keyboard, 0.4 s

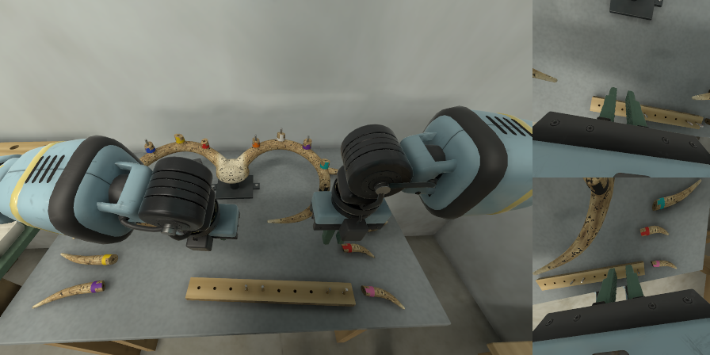R 133 385 211, 0 100 5, 100 0 1, 17. L -102 395 223, 1 96 29, 100 1 -5, 17. Base. Head 0 46. Camera 536, 0 72 70, 100 0 0

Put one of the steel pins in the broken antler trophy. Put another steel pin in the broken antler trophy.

R> d3 f50 s49 k2 e2 L> d47 f39 s54 i1 q1
